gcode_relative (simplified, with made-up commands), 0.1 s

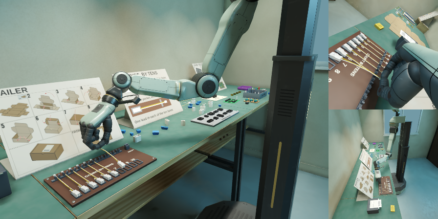R 397 526 828, -1 10 -100, 3 99 10, 0, tips 22 50 128, 25 64 131, 8 53 83, -13 49 74. Base. Camera -208 944 1157, 57 -78 -26, -81 -59 -2

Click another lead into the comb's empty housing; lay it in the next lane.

G91 G1 X0.0 Y0.0 Z0.0 A0.0 B0.0 C0.0 S0.3
